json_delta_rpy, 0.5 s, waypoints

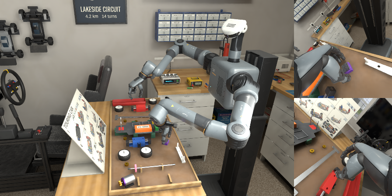R 605 -191 134, 0 0 -100, 98 21 0, 29, tips 17 15 123, 26 77 124, 6 44 75, -13 41 67. L 460 181 44, 1 0 -100, 46 89 0, 52, tips 17 -10 124, 26 -79 125, 6 -79 124, -13 -40 66. Base. Camera 670 1166 737, -10 -91 -41, -99 10 1

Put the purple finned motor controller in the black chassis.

{"right": {"position": {"x": 0.0, "y": -0.1, "z": 0.0}, "grip": 0.31, "thumb": {"thumb_x": 0.1, "thumb_y": -0.4, "thumb_z": 0.0}, "index": {"index_x": -0.2, "index_y": 0.0, "index_z": 0.0}, "middle": {"middle_x": 0.0, "middle_y": -0.6, "middle_z": -0.3}, "ring": {"ring_x": -0.1, "ring_y": 0.0, "ring_z": 0.1}}, "left": {"position": {"x": 0.6, "y": 0.1, "z": -14.4}, "grip": 0.51, "thumb": {"thumb_x": 0.0, "thumb_y": -3.3, "thumb_z": 0.0}, "index": {"index_x": 0.0, "index_y": 0.8, "index_z": 0.1}, "middle": {"middle_x": 0.0, "middle_y": -1.4, "middle_z": 0.1}, "ring": {"ring_x": -0.2, "ring_y": -0.1, "ring_z": -0.7}}}
